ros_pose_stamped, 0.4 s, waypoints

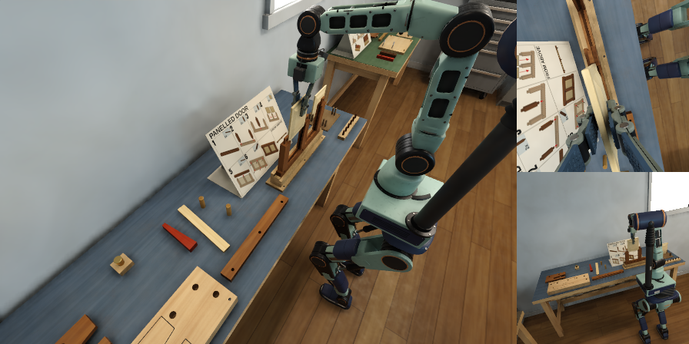R 427 45 324, -1 0 -100, -100 0 1, 15. Base. Camera 127 763 835, 37 -56 -74, -83 -56 1
pose: {position: {x: 0.4272, y: 0.0453, z: 0.3241}, orientation: {x: 0.707, y: -0.707, z: -0.004, w: 0.004}}
gripper: {position: 0.0153}
base: {forward: 0.0000, left: 0.0000, turn_left: 0.000}

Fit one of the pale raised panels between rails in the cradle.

pose: {position: {x: 0.4263, y: 0.0446, z: 0.2460}, orientation: {x: 0.707, y: -0.707, z: -0.004, w: 0.005}}
gripper: {position: 0.0000}
base: {forward: 0.0000, left: -0.0001, turn_left: 0.000}
